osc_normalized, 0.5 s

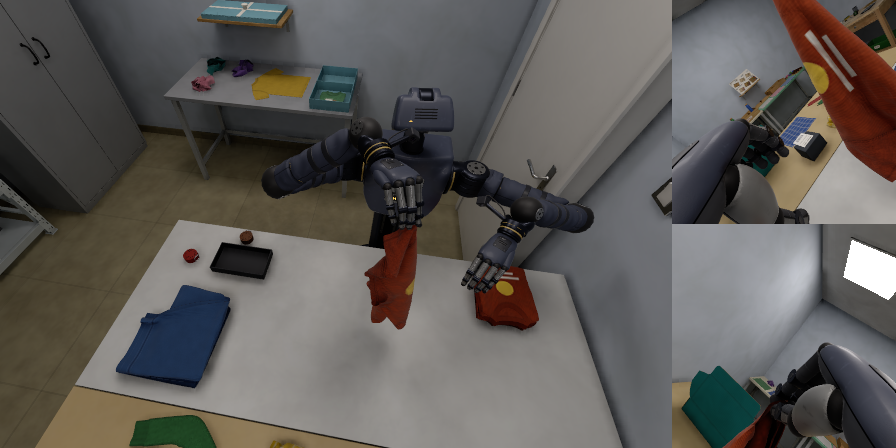R 534 -29 1442, 62 35 -71, 61 35 71, 0, tips 14 41 125, 21 51 126, 2 47 125, -13 47 121, -28 48 109. L 480 177 1182, 35 -23 -91, -76 49 -42, 60, tips 15 -9 125, 21 -84 125, 4 -84 125, -12 -85 121, -27 -87 110. Base. Camera 941 -127 1908, -62 -9 -78, -16 99 2

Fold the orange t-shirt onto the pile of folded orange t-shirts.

[0.000, 0.000, 0.000, 0.000, 0.000, 0.000, 1.00, 0.000, 0.000, 0.000, 0.000, 0.000, 0.000, 0.000, 0.000, 0.000, 0.000, 0.000, 0.000, 0.000, 0.000, 0.000, 0.000, 0.000, 0.000, 0.000, 0.000, 0.000, -0.25, 0.000, 0.000, 0.000, 0.000, 0.000, 0.000, 0.000, 0.000, 0.000, 0.000, 0.000, 0.000, 0.000, 0.000, 0.000, 0.000, 0.000, 0.000]
